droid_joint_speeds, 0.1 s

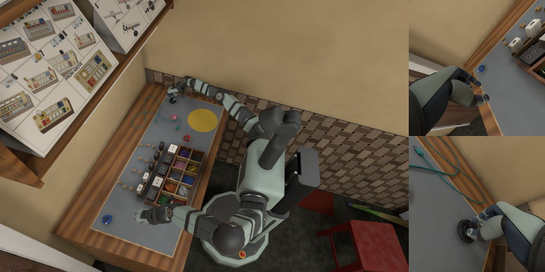R joints 97 44 28 30 6 -39 -53, 636 -544 32, 1 1 -100, 100 0 1, 8, tips 13 26 105, 13 55 105, 5 37 63, -8 34 56. L joints 160 34 8 119 25 0 -25, 501 290 159, 0 0 -100, -100 0 0, 13, tips 13 -21 105, 13 -58 105, 5 -36 62, -8 -34 55. Torso joints 638. Base. Camera 292 559 1224, 4 -59 -81, -97 -21 10

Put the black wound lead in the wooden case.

[0.00, 0.00, 0.00, 0.00, 0.00, 0.00, 0.00, 0.95, 0.001, 0.016, 0.000, 0.000, 0.000, 0.000, 0.000, 0.000, 0.000, 0.000, 0.000, 0.000, 0.00, 0.00, 0.00, 0.00, 0.00, 0.00, 0.00, 0.84, 0.000, 0.000, 0.000, 0.000, 0.000, 0.000, 0.000, 0.000, 0.000, 0.000, 0.000, 0.000, 0.000, 0.000, 0.000, 0.00]
